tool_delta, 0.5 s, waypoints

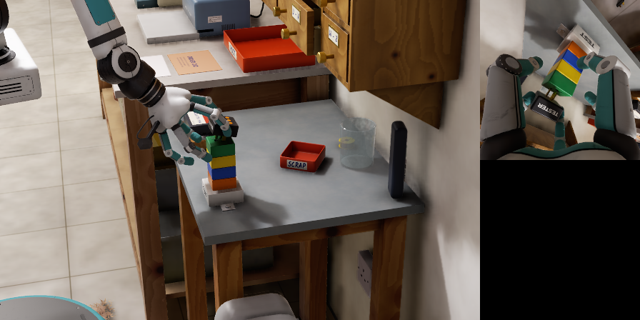R -93 730 1537, 65 75 13, -1 -16 99, 97, tips 0 -56 147, 53 -17 147, 33 46 147, -33 45 147, -54 -17 147. Base. Camera 872, -1 45 89, 100 3 0

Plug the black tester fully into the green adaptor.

R499500497500500500498t500499500i500500500m500500500r500495499l503504500 B500500500
